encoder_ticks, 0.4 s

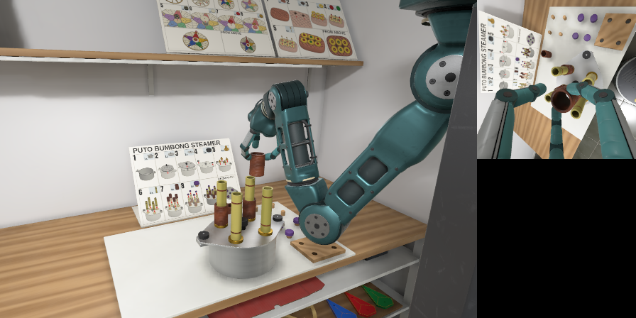R joints -53 25 139 -39 -97 -166, 423 262 346, 49 13 -86, -85 -12 -51, 40, tips 0 -28 152, 24 14 152, -25 15 153. Torso joints 748. Base. Camera -419 351 573, 96 -4 -28, -4 -100 2
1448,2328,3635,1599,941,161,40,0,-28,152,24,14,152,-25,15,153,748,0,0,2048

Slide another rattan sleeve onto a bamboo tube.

1399,2259,3646,1459,982,194,26,0,-29,153,7,4,144,-7,4,145,748,0,0,2048
